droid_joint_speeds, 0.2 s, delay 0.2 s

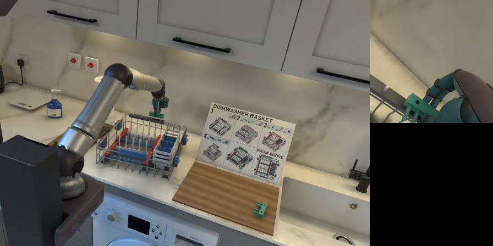R joints 7 50 3 62 14 31 -25, 768 -24 143, 2 -1 -100, 99 17 2, 13, tips 15 33 124, 24 61 125, 7 61 125, -10 43 56, -22 42 51. Torso joints 785. Base. Camera -634 -571 900, 85 23 -47, 33 -94 13

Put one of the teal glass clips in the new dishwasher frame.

[-0.01, 0.03, -0.01, 0.02, -0.01, -0.07, 0.01, 0.99, 0.000, 0.000, 0.000, 0.000, 0.000, 0.000, 0.000, 0.000, 0.000, 0.000, 0.000, 0.000, 0.000, 0.000, 0.000, 0.000, 0.000, 0.000, 0.00]
